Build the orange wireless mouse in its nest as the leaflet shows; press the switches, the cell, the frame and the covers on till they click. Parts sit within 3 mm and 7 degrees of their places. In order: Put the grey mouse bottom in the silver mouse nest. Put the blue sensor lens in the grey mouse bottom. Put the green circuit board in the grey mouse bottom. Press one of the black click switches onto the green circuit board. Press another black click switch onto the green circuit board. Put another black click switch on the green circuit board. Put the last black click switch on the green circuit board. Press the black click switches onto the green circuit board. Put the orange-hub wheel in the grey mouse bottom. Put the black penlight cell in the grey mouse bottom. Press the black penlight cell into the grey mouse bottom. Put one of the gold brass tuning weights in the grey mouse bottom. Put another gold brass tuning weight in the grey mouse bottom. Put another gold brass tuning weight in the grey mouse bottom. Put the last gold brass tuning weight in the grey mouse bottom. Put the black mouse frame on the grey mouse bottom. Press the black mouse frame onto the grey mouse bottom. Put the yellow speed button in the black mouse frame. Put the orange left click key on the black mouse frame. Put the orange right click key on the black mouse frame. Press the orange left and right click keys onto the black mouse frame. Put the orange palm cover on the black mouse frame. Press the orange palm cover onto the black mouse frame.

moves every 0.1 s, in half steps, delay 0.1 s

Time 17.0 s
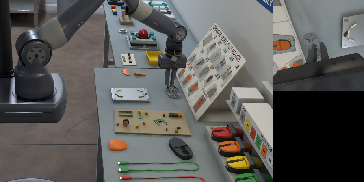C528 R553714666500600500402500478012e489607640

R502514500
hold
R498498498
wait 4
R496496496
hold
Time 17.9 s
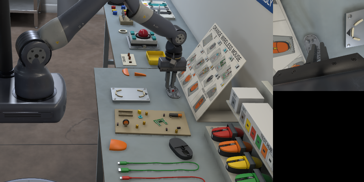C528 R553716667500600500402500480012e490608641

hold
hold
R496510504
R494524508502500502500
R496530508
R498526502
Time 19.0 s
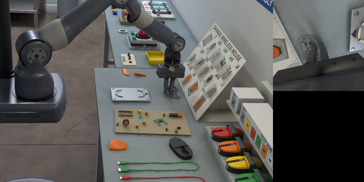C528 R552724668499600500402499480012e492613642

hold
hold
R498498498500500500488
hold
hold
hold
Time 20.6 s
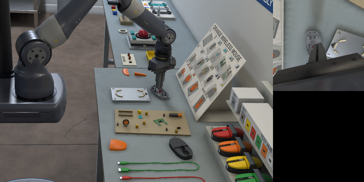C528 R540715662500600500430500429001e483600639

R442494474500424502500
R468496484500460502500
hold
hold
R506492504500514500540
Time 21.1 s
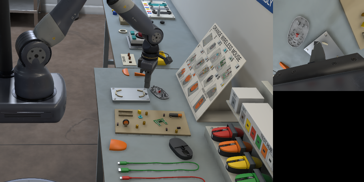C528 R529713657500600500473500404000e477593636

R516484512500528500540
R526486520500542500540
R536492524500554498540
R540498528500562498540
R540502528500564500540
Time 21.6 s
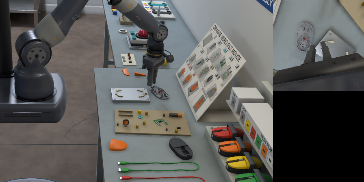C528 R536711662500600500441500419030e479597638

R538508526500558500539
R532512522500548498500
R518516512500534498500
R508516506502522500500
R502510502502510500500
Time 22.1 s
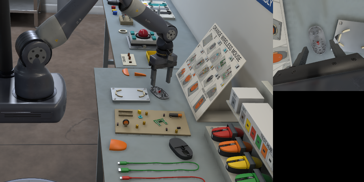C528 R544714668500600499412500453074e485603642

hold
hold
R496512502
R494526504500500498500
R494532504
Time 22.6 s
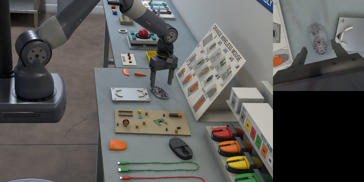C528 R544716669500600500411500455074e485604642

R496530500
R498526498
R498520498
R498512498
R500506498
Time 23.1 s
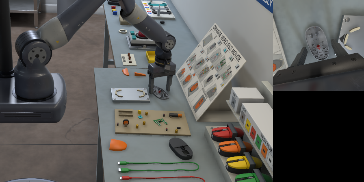C528 R543724669500600500411500455074e488608644

R500504498
hold
R498498498
hold
R498498498500500500479
hold
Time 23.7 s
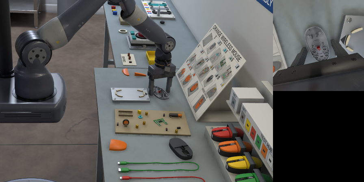C528 R544725669501600500411500455074e488609644

hold
hold
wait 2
R498496500500500500492
R498488500
R496478498500498500500
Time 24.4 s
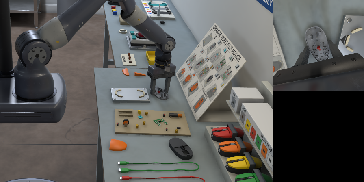C528 R543725669500600500411500455057e488609644

R486470494500484500500
R474464490500468500504
R458466484500450500500
R442472480500436500500
R432478476500426502500
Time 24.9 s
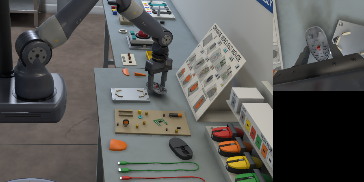C528 R537717667501600500427500431057e481599641

R428484474500422502500
R428490474500424502500
R430496476500426500500
R438504478500436500500
R448512482500448502500
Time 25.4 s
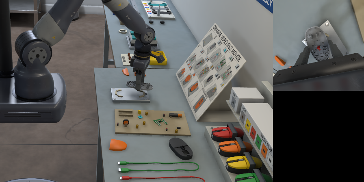C528 R518715661501600500489500401057e471590638

R466520488500464502500
R486522494500480500500
R496514496
R498504498500498500500
hold
